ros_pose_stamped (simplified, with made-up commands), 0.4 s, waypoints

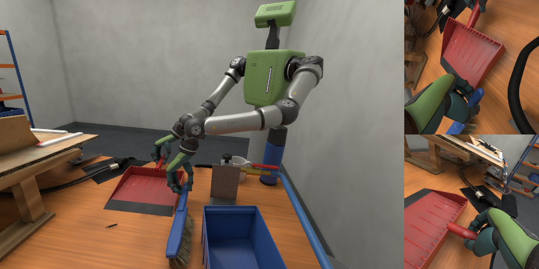R 680 -40 51, 22 29 -93, 81 -59 0, 16, tips 16 31 124, 20 63 125, 4 62 125, -13 61 122, -28 60 109. L 695 211 66, -6 48 -87, -62 67 41, 16, tips 17 -30 124, 22 -63 126, 4 -61 125, -12 -57 121, -28 -57 109. Camera 976 688 477, -55 -76 -34, -82 57 5
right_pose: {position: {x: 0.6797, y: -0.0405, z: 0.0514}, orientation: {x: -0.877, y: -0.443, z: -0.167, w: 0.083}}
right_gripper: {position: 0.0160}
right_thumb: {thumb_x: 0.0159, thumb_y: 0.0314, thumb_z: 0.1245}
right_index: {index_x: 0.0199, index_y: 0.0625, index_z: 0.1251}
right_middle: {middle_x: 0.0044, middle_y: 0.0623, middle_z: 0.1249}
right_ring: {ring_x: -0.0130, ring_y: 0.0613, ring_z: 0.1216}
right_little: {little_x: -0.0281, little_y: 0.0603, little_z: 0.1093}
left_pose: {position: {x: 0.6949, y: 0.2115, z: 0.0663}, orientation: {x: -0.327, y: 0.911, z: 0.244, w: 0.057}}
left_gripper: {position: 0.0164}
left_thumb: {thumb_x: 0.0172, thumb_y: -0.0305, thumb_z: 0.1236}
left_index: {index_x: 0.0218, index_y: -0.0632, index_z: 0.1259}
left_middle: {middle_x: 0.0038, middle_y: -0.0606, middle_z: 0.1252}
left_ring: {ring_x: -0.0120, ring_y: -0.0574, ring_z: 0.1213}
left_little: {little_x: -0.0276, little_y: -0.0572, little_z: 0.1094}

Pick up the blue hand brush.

right_pose: {position: {x: 0.7148, y: -0.0752, z: 0.0520}, orientation: {x: -0.848, y: -0.495, z: -0.161, w: 0.097}}
right_gripper: {position: 0.0012}
right_thumb: {thumb_x: 0.0188, thumb_y: 0.0648, thumb_z: 0.1096}
right_index: {index_x: 0.0202, index_y: 0.0453, index_z: 0.1184}
right_middle: {middle_x: 0.0047, middle_y: 0.0544, middle_z: 0.1219}
right_ring: {ring_x: -0.0125, ring_y: 0.0567, ring_z: 0.1200}
right_little: {little_x: -0.0271, little_y: 0.0583, little_z: 0.1083}
left_pose: {position: {x: 0.7293, y: 0.1879, z: 0.0657}, orientation: {x: -0.302, y: 0.907, z: 0.261, w: 0.133}}
left_gripper: {position: 0.0009}
left_thumb: {thumb_x: 0.0172, thumb_y: -0.0605, thumb_z: 0.1116}
left_index: {index_x: 0.0198, index_y: -0.0412, index_z: 0.1179}
left_middle: {middle_x: 0.0043, middle_y: -0.0513, middle_z: 0.1210}
left_ring: {ring_x: -0.0116, ring_y: -0.0535, ring_z: 0.1198}
left_little: {little_x: -0.0275, little_y: -0.0571, little_z: 0.1094}
